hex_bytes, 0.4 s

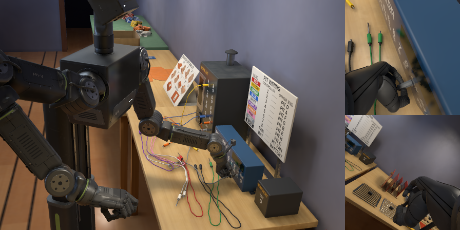R -89 649 763, 34 94 5, 93 -34 13, 13, tips 14 22 91, 14 58 91, 6 37 62, -9 34 56, -18 33 50. L 331 957 1422, 62 63 -47, 15 -69 -71, 3, tips 13 -27 90, 16 -48 90, 5 -38 52, -8 -36 47, -18 -35 43. Base. Camera 994, 2 42 91, 100 -5 0

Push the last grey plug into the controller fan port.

7FF80E807800800800D5C8008008008008008008008008008008008008008008007EC7FE7F7800800800E187F98438047F77BF804800800800800800800800800800800800800
